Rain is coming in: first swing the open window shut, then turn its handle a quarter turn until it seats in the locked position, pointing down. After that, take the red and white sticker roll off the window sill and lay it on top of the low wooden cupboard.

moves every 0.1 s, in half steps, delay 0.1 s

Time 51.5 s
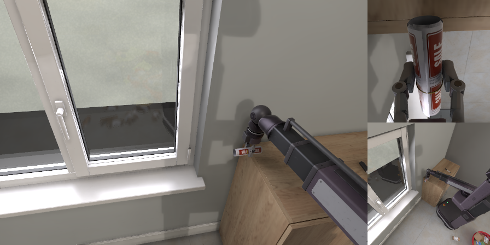C537 R586673430500600502520502402030e594625406

R600500502498502499500
R600500502
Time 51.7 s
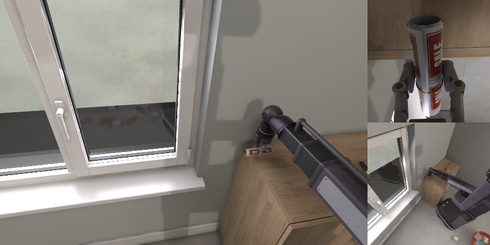C537 R597673430500600501520501402030e604625406

R602500501498500499500
R598500498
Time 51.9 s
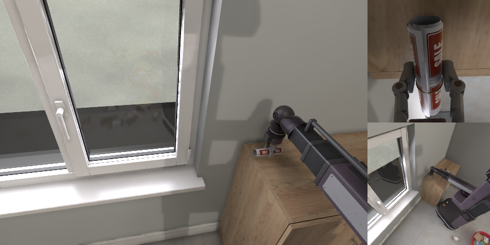C537 R608673431500600501520501402030e613625406

R578500498
R556500499500500500500
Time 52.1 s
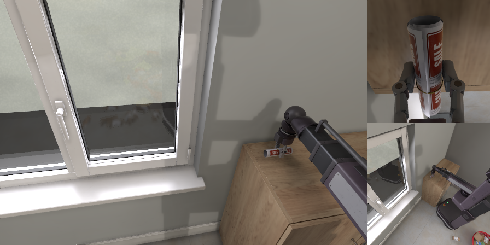C537 R617673430500600500520500402030e620625405

R528500499
R508500499
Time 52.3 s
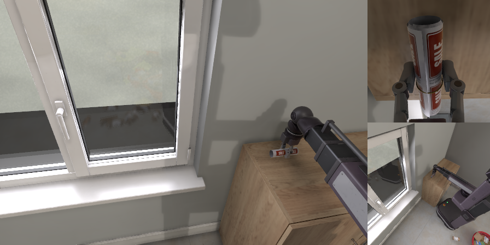C537 R621673430500600500520500402030e624625405

R500500500
hold
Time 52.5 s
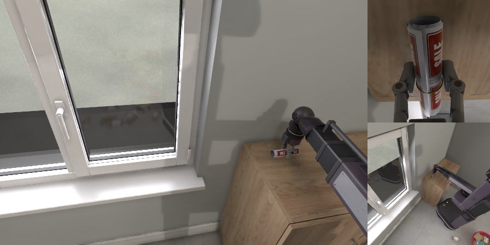C537 R621673430500600500520500402030e624625405

hold
R500510500e500510500
R500526500e500528500
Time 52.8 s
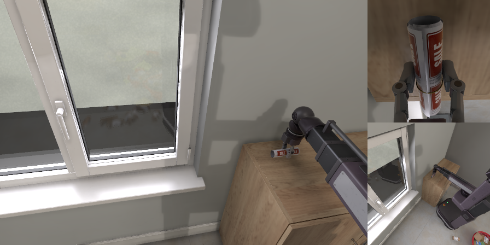C537 R621674430500600500520500402030e624625405

R500540500e500538500
R500542500e500542500
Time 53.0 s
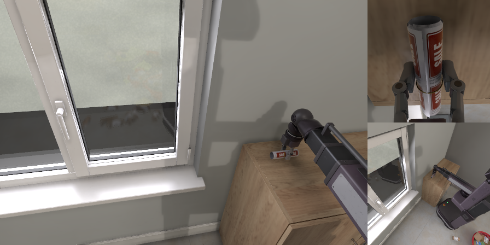C537 R621678430500600500520500402030e624629405

R500534500e500534500
hold
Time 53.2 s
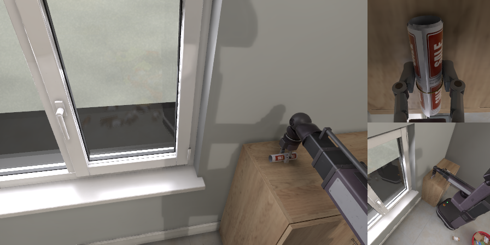C537 R621682430500600500520500402030e624633405

hold
hold
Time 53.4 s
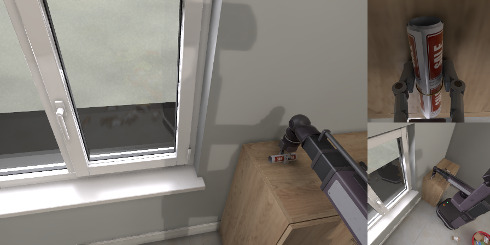C537 R621683430500600500520500402030e624634405

R500500500
R500502500
R500504500
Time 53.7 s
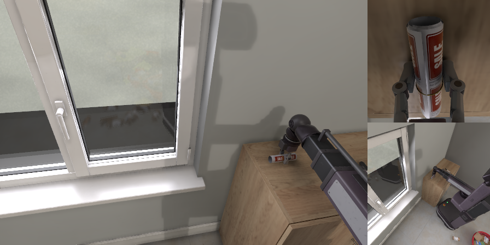C537 R621683430500600500520500402030e624634405

R500500500
hold
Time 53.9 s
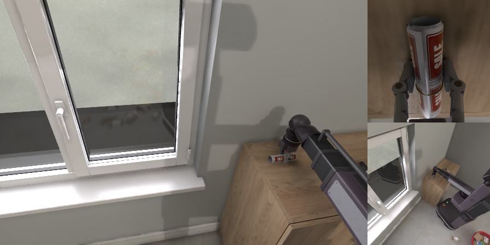C537 R621683430500600501520501402030e624634405

hold
hold
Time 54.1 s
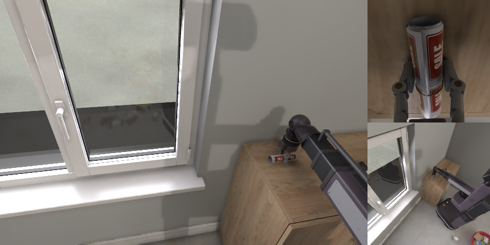C537 R621683430500600500520500402030e624634405

hold
R500500500500500500531
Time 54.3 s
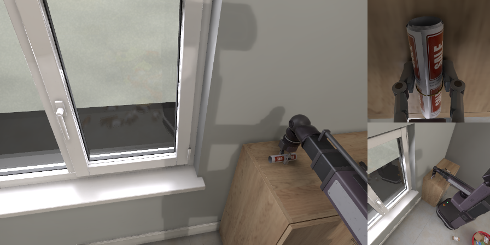C537 R621683430500600500520500402030e624634405

hold
hold
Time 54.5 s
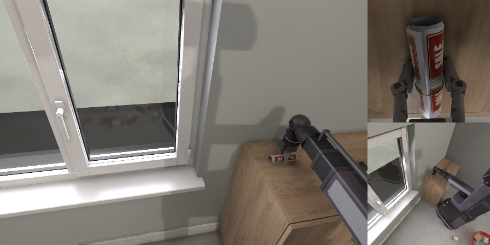C537 R621683430500600500520500402041e624634405

hold
hold
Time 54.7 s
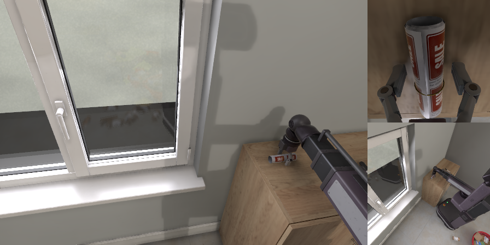C537 R621683430500600500520500402061e624634405

hold
hold
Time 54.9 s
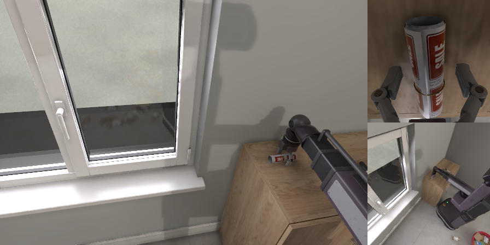C537 R621683430500600500520500402061e624634405

hold
R500496500
R500486500e500486500
R500472500e500472500
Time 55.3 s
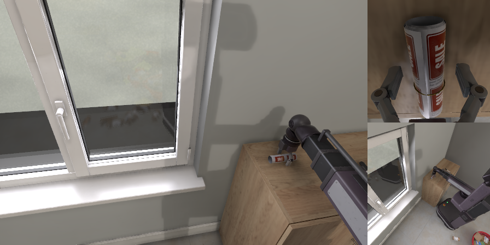C537 R621682430500600500520500402061e624633405

R500456500e500462500
R500444500e500456500
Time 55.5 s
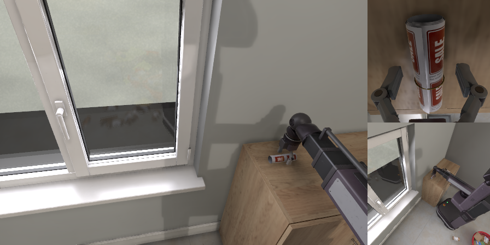C537 R621679430500600500520500402061e624629405

R500442500e500456500
R500444500e500456500
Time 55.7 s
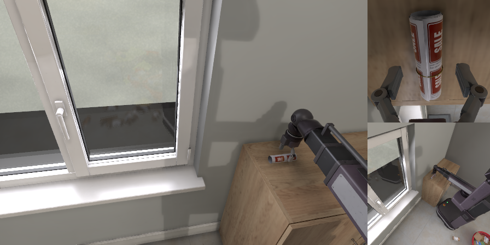C537 R621673430500600500520500402061e624623405

R500444500e500456500
R500446500e500456500
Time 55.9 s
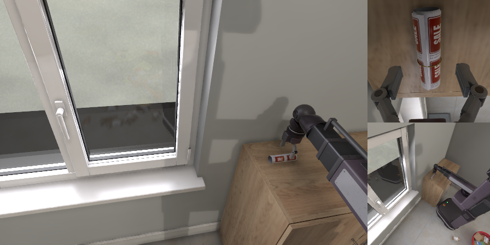C537 R621668430500600500520500402061e624618405

R500456500e500456500
R500474500e500474500
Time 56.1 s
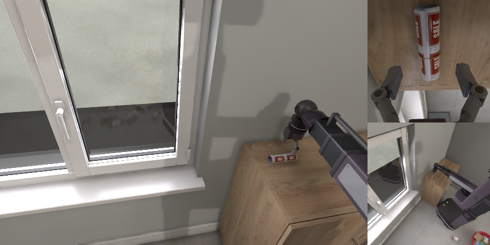C537 R621664430500600500520500402061e624614405

hold
hold
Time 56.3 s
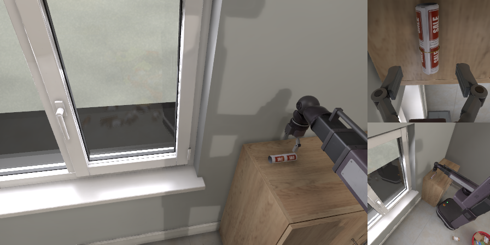C537 R621661430500600500520500402061e624613405

hold
hold
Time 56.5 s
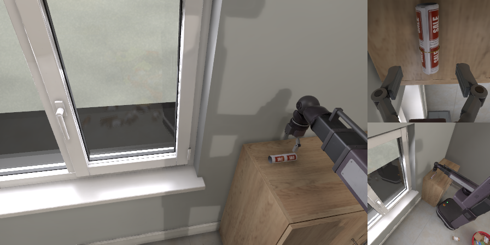C537 R621662430500600500520500402061e624613405

hold
hold
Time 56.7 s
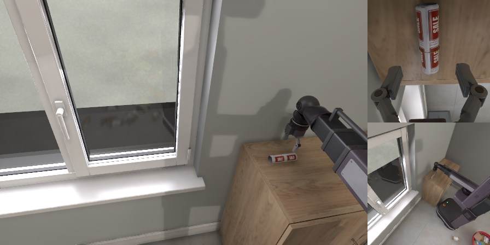C537 R621662430500600500520500402061e624613405

hold
hold
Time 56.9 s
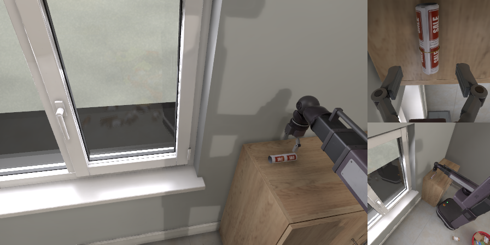C537 R621662430500600500520500402061e624613405

hold
hold
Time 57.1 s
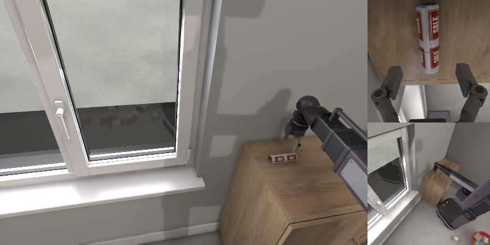C537 R621662430500600500520500402061e624613405

done
